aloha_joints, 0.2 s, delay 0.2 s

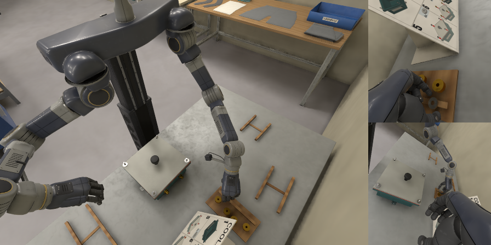R joints 107 71 -69 95 110 -109 -80, 267 -436 322, 0 -1 -100, 26 97 -1, 40, tips 15 19 124, 21 74 126, 4 74 125, -13 75 122, -28 76 109. L joints 6 36 -50 54 44 -46 -30, 541 -35 27, 0 0 -100, -57 82 0, 20, tips 15 -22 124, 15 -71 125, 6 -44 74, -10 -40 66, -22 -39 59. Torso joints 751. Base. Camera 654 -360 916, -47 45 -76, 73 68 -5
[0.097, 0.622, -0.876, 0.946, 0.776, -0.807, -0.520, 0.21, 0.015, -0.022, 0.124, 0.015, -0.071, 0.125, 0.006, -0.044, 0.074, -0.010, -0.040, 0.066, -0.022, -0.039, 0.059, 1.862, 1.231, -1.202, 1.656, 1.921, -1.908, -1.394, 0.41, 0.015, 0.019, 0.124, 0.021, 0.074, 0.126, 0.004, 0.074, 0.125, -0.013, 0.075, 0.122, -0.028, 0.076, 0.109, 0.751, 0.000, 0.000, 0.000]

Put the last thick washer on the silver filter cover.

[0.095, 0.621, -0.876, 0.942, 0.777, -0.803, -0.523, 0.14, 0.015, -0.027, 0.124, 0.015, -0.067, 0.125, 0.006, -0.044, 0.074, -0.010, -0.040, 0.066, -0.021, -0.039, 0.059, 1.862, 1.231, -1.202, 1.656, 1.921, -1.908, -1.394, 0.41, 0.015, 0.019, 0.124, 0.021, 0.074, 0.126, 0.004, 0.073, 0.125, -0.013, 0.075, 0.122, -0.028, 0.077, 0.109, 0.751, 0.000, 0.000, 0.000]
